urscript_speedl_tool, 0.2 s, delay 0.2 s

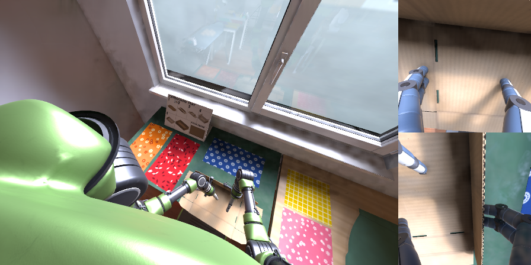R 225 973 161, 2 100 3, 45 -4 89, 119, tips 0 -104 126, 12 32 131, -12 32 131. L 55 994 173, 0 100 1, 89 1 -46, 126, tips 0 75 145, 12 -74 147, -12 -74 147. Base. Camera 1010, 0 82 57, 100 0 0

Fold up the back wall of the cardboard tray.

speedl(in_tool([0.001, 0.029, 0.014, 0.14, 0.00, 0.00]), a=5) # right
rq_move(17) # right
set_thumb([0.000, 0.000, 0.000]) # right
set_index([0.000, 0.000, 0.000]) # right
set_middle([0.000, 0.000, 0.000]) # right
speedl(in_tool([0.000, 0.000, 0.000, 0.00, 0.00, 0.00]), a=5) # left
rq_move(18) # left
set_thumb([0.000, 0.000, 0.000]) # left
set_index([0.000, 0.000, 0.000]) # left
set_middle([0.000, 0.000, 0.000]) # left
set_base([0.000, 0.000, 0.00])
